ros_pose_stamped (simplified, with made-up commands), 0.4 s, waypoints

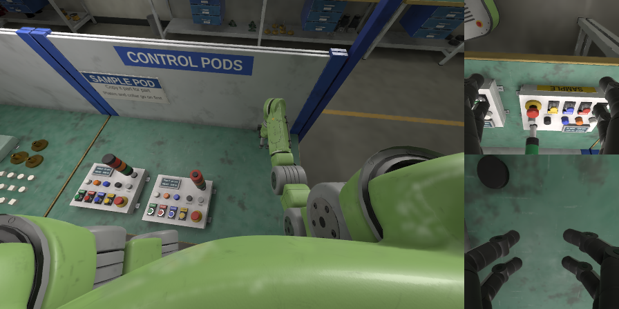R 528 -265 107, 0 1 -100, -97 24 0, 49, tips 19 -32 146, 18 33 147, -18 33 147, -18 -33 147. L 152 576 184, 31 -9 -95, 28 96 0, 126, tips 18 74 147, 18 -74 147, -18 -74 147, -18 74 147. Base. Head -10 62. Camera 95 -10 837, 46 -8 -88, -18 -98 0
right_pose: {position: {x: 0.5283, y: -0.2652, z: 0.1068}, orientation: {x: -0.616, y: 0.787, z: 0.004, w: 0.003}}
right_gripper: {position: 0.0489}
right_thumb: {thumb_x: 0.0186, thumb_y: -0.0322, thumb_z: 0.1461}
right_index: {index_x: 0.0184, index_y: 0.0327, index_z: 0.1466}
right_middle: {middle_x: -0.0184, middle_y: 0.0325, middle_z: 0.1466}
right_ring: {ring_x: -0.0184, ring_y: -0.0327, ring_z: 0.1466}
left_pose: {position: {x: 0.1515, y: 0.5760, z: 0.1836}, orientation: {x: 0.138, y: 0.977, z: -0.023, w: 0.163}}
left_gripper: {position: 0.1261}
left_thumb: {thumb_x: 0.0184, thumb_y: 0.0740, thumb_z: 0.1466}
left_index: {index_x: 0.0184, index_y: -0.0741, index_z: 0.1465}
left_middle: {middle_x: -0.0184, middle_y: -0.0741, middle_z: 0.1465}
left_ring: {ring_x: -0.0184, ring_y: 0.0741, ring_z: 0.1465}
base: {forward: 0.0000, left: 0.0000, turn_left: 0.000}
head: {pan: -0.176, tilt: 1.082}

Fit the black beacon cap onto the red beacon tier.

right_pose: {position: {x: 0.5739, y: -0.3758, z: 0.0505}, orientation: {x: -0.591, y: 0.806, z: -0.004, w: 0.002}}
right_gripper: {position: 0.0491}
right_thumb: {thumb_x: 0.0187, thumb_y: -0.0329, thumb_z: 0.1461}
right_index: {index_x: 0.0184, index_y: 0.0326, index_z: 0.1466}
right_middle: {middle_x: -0.0184, middle_y: 0.0328, middle_z: 0.1468}
right_ring: {ring_x: -0.0184, ring_y: -0.0330, ring_z: 0.1468}
left_pose: {position: {x: 0.1516, y: 0.5752, z: 0.1840}, orientation: {x: 0.138, y: 0.977, z: -0.023, w: 0.164}}
